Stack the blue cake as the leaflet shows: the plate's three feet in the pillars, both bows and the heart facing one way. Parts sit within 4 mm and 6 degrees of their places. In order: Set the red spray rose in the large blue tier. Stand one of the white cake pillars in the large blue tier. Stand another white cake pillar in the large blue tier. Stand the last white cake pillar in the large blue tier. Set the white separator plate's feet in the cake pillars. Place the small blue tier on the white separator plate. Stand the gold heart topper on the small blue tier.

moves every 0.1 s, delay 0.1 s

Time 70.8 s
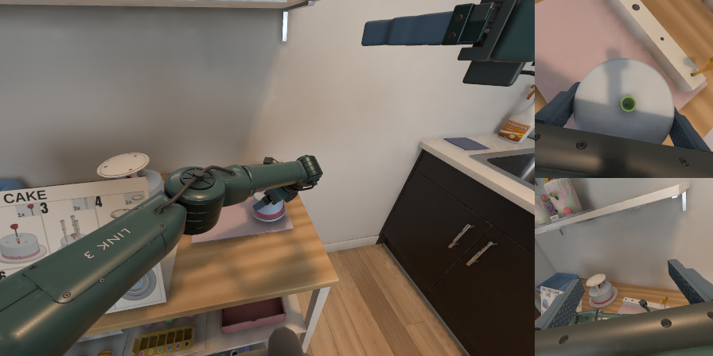C536 R537502325435508576576504565110e623552268 L499616377451579537562501579099e472553308

L500500500500500500496
L500500500500500500505
hold
L500500500500500500505
hold
L500500500500500500505
hold
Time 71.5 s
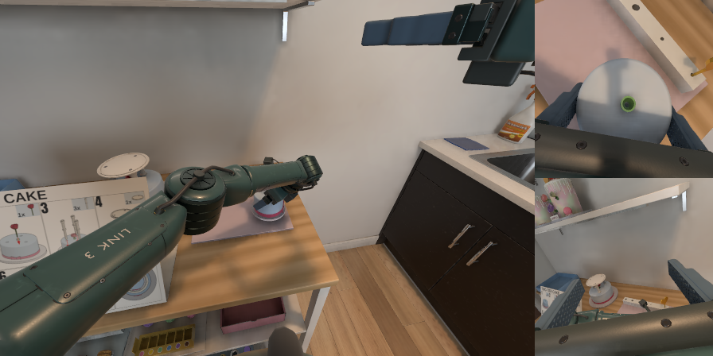C536 R537502325435508576576504565110e623552268 L499616377451579538562501579093e472553308

L500500500500500500505
hold
L500499500500500500505
L500493500
L499486500500500499505
L491482501
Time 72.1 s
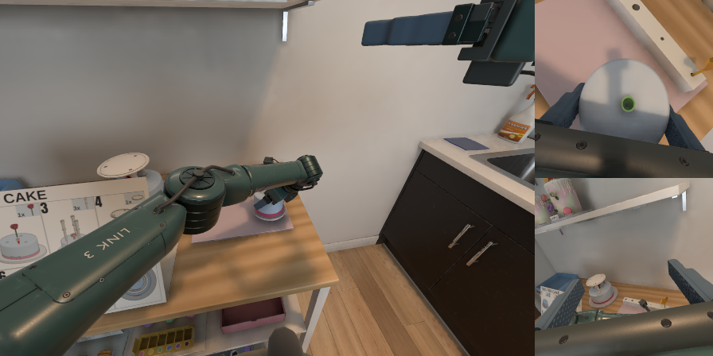C536 R537502325435508576576504565110e623552268 L499615376451579537562501579089e470552309

L482481500500502500505
L470480500500507501500
L463478500500512500500
L461478501500516500505
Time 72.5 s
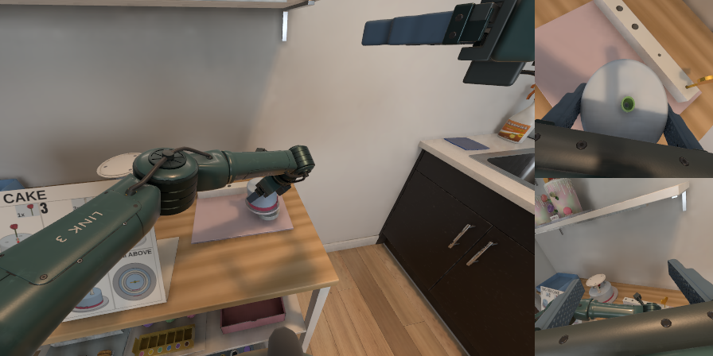C536 R537502325435508576576504565110e622552268 L490607377454579541567501574087e451543314

L464479501500518500500
L467480500500518500500
L467480500500518500505
L467480500500518500500
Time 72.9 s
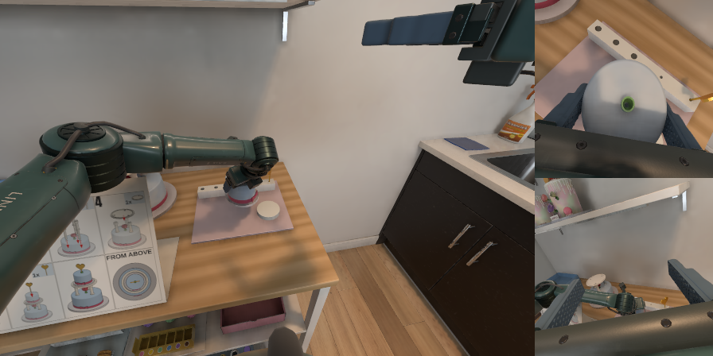C536 R537502325435508576576504565110e623552268 L476600377465579550582501557085e432537314

L467480500500518500500
L468480500501518500505e454486480
L468480500501518500500
L467481499500518500500
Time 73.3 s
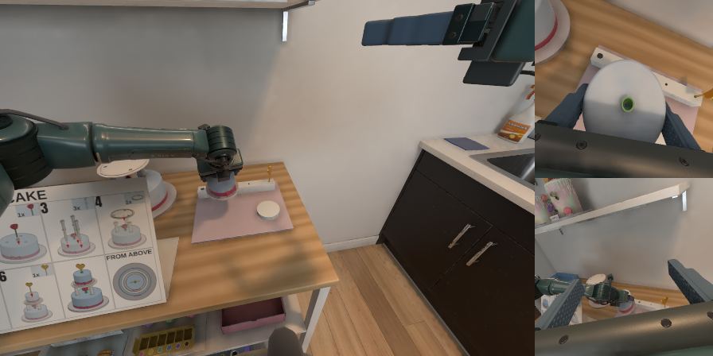C536 R537502325435508576576504565110e623552268 L462592377480579558595500532083e410531307

L467481499500518500500
L467481499500518500505
L467481499500518500500
L467481499500518500500
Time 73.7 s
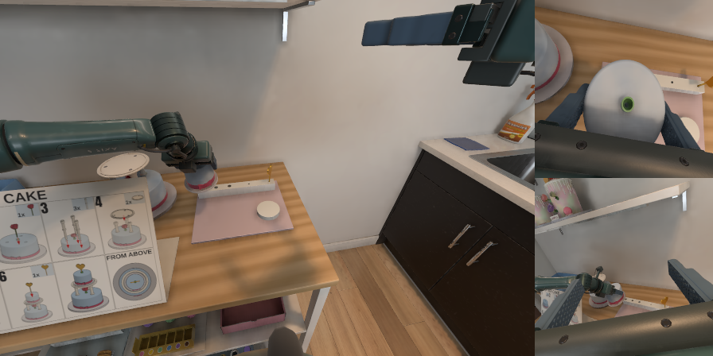C536 R537502325435508576576504565110e623552268 L446584377499579561600500502082e389530292

L467483498500518501500
L466484498501518501500e478500473
L465485498501519500500
L464487498500519500500
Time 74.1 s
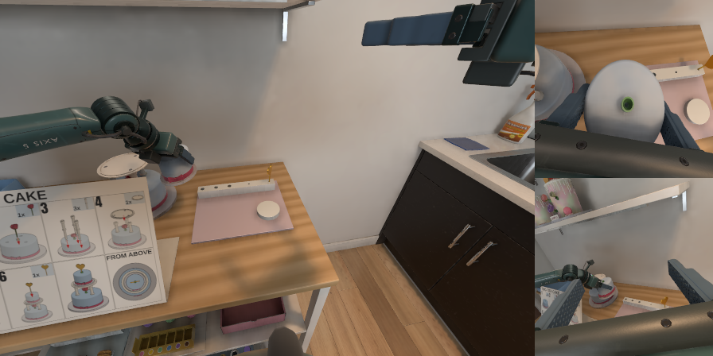C536 R537502325435508576576504565110e623552268 L434578377514579559598500478081e381530283

L464488498500519501505
L463491497500518501500
L462493497500518500500
L459496497501515500500
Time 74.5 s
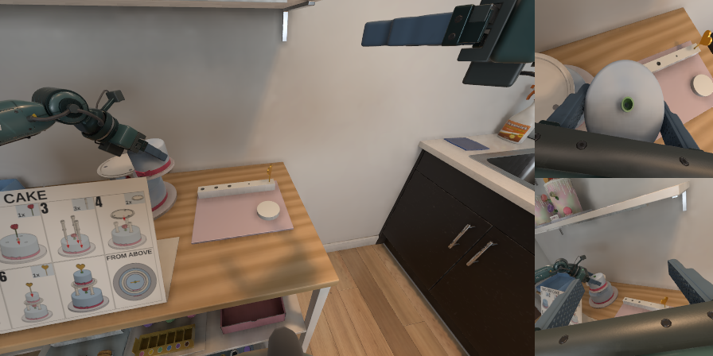C536 R537503325435508576576504565110e623552268 L416573376531579552586499450081e375534275

L459498498501512501500
L468500498500507501500
L480500499
L491499499
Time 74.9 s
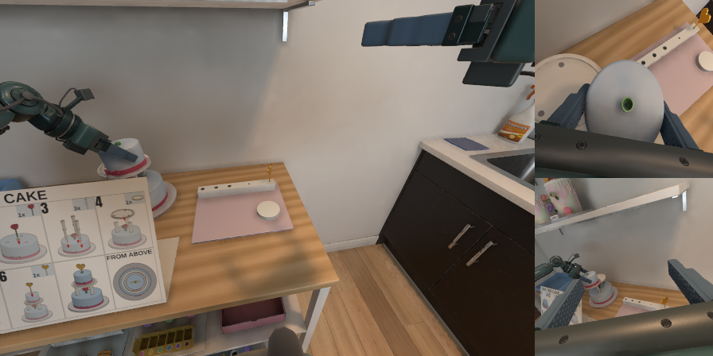C536 R537503325435508576576504565110e623552268 L401573375539579547578499438080e375535274

L497499499
hold
hold
L493500510501500500500
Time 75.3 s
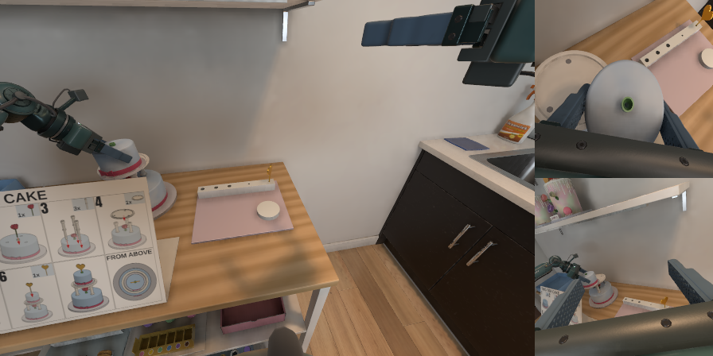C536 R537503325435508576576504565110e623552268 L399573375538579547578499438080e375536274

L485501520
L479501529
L476501532
L479502528
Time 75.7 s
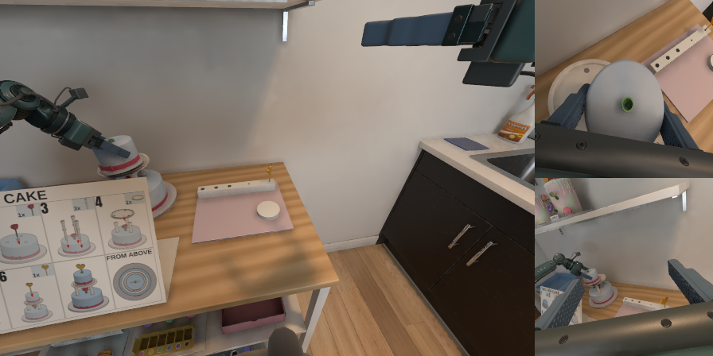C536 R537503325435508576576504565110e623552268 L392573385539579548578499437080e380536282

L484503520501500500500
L491505511
L497507503
L499508500
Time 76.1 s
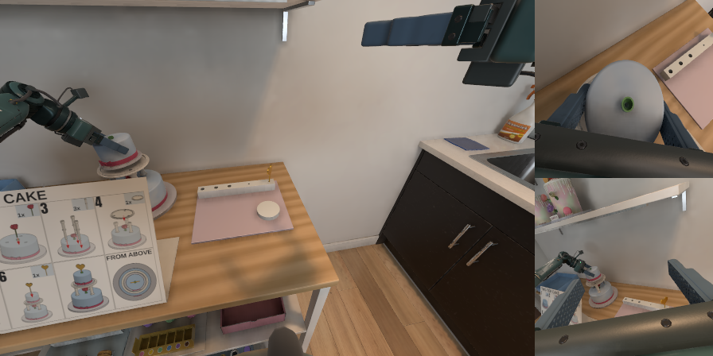C536 R537503325435508576576504565110e623552268 L387577392539579548578500437080e392537296

L499507499
L500504500
hold
L500499499
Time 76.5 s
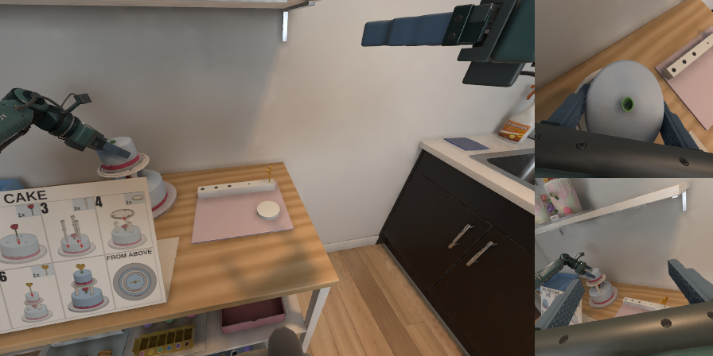C536 R537503325435508576576504565110e623552268 L386579393539578548578500437080e392538296

L500499499
L500500499500500500530
hold
hold
